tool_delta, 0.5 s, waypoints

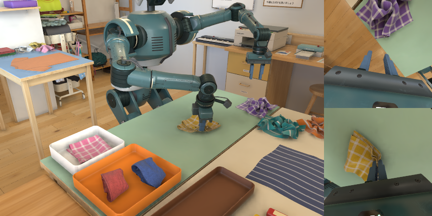R 156 542 971, -1 97 24, 5 24 -97, 4. L 467 446 1314, -1 100 0, -100 -1 7, 35. Base. Camera 565, 0 42 91, 100 1 0

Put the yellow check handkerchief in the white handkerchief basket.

R501491477501500500499 L500500500500500501499 B500500500
